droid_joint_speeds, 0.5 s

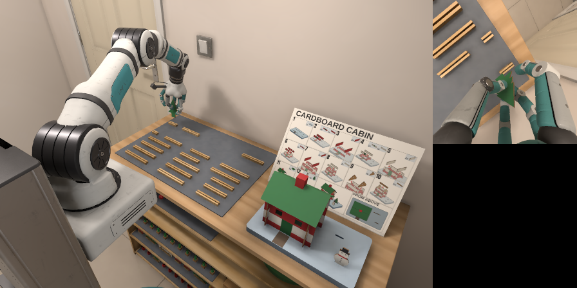R joints -22 66 54 17 54 17, 725 338 926, 2 26 -96, 100 -7 0, 2, tips 0 -6 144, 41 -13 147, 6 8 146, -6 8 146, -41 -13 147. Torso joints 760. Base. Camera -161 -499 1577, 67 45 -59, 55 -84 -1

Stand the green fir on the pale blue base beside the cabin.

[0.29, -0.65, 1.04, 0.12, -0.29, -0.45, 1.00, 0.000, 0.000, 0.000, 0.000, 0.000, 0.000, 0.000, 0.000, 0.000, 0.000, 0.000, 0.000, 0.000, 0.000, 0.000, 0.000, 0.000, 0.000, 0.000]
